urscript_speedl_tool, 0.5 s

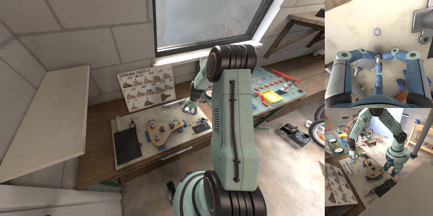R 214 685 519, 0 100 -1, -42 -1 -91, 20, tips 0 -18 133, 15 9 133, -16 9 133. Base. Head -22 51. Camera 709, 0 77 63, 100 0 0

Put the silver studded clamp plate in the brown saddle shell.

speedl(in_tool([0.001, 0.001, 0.014, 0.00, 0.00, 0.00]), a=5)
rq_move(229)
set_thumb([0.000, 0.009, 0.000])
set_index([-0.009, -0.006, -0.001])
set_middle([0.008, -0.004, -0.001])
set_base([0.000, 0.000, 0.000])
set_head([0.00, 0.00])
